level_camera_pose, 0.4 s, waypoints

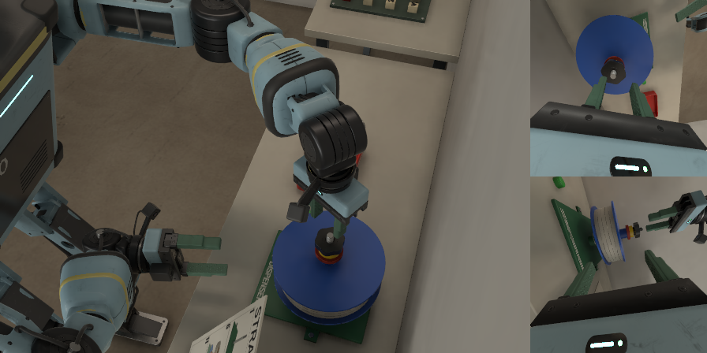R -133 907 483, 100 -1 -7, -1 -100 1, 88. L 59 795 485, 1 100 0, -66 1 75, 42. Base. Camera 1020, -4 81 59, 100 5 0
R467727371600499493499400501088 L515699371501600500434501575042 B500500500

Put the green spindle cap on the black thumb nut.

L510711399500600500407500538042
